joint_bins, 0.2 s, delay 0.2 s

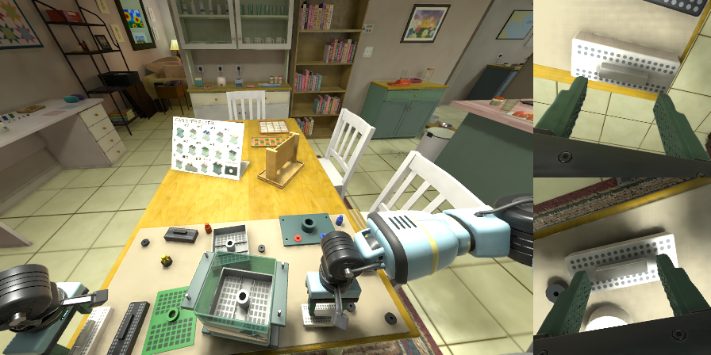R joints 102 44 -112 126 -102 72 88, 306 -172 63, -19 2 -98, 7 100 0, 63. L joints 102 84 -110 129 -118 77 -40, 315 431 81, 0 20 -98, -100 0 0, 64. Torso joints 451. Base. Camera 173 -8 618, 78 -7 -62, -9 -100 0

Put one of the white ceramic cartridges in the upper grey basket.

128 128 128 128 128 128 128 147 128 128 128 128 128 128 128 149 128 128 128 128
